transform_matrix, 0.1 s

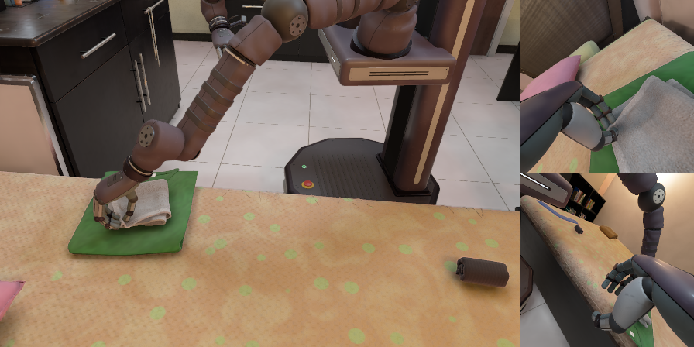R 480 88 220, -9 28 -96, -31 90 30, 45, tips 15 12 140, 21 72 141, 4 72 140, -12 73 136, -27 75 121. L 754 532 48, 8 1 -100, -98 -20 -8, 4, tips 16 -31 139, 21 -52 140, 4 -49 141, -12 -50 136, -27 -51 121. Camera 434 1229 690, -2 -80 -59, -100 3 0
right matrix: -0.946 -0.309 -0.093 0.480 -0.323 0.904 0.280 0.088 -0.002 0.295 -0.955 0.220; gripper: 0.045; thumb: 0.015 0.012 0.140; index: 0.021 0.072 0.141; middle: 0.004 0.072 0.140; ring: -0.012 0.073 0.136; little: -0.027 0.075 0.121
left matrix: 0.201 -0.977 0.075 0.754 -0.980 -0.200 0.010 0.532 0.006 -0.076 -0.997 0.048; gripper: 0.004; thumb: 0.016 -0.031 0.139; index: 0.021 -0.052 0.140; middle: 0.004 -0.049 0.141; ring: -0.012 -0.050 0.136; little: -0.027 -0.051 0.121

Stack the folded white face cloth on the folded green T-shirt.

right gripper: 0.046; index: 0.021 0.073 0.141
left matrix: 0.200 -0.977 0.074 0.752 -0.980 -0.200 0.011 0.531 0.004 -0.075 -0.997 0.048; gripper: 0.000; thumb: 0.015 -0.035 0.139; index: 0.021 -0.047 0.140; middle: 0.004 -0.043 0.141; ring: -0.012 -0.045 0.136; little: -0.027 -0.045 0.121
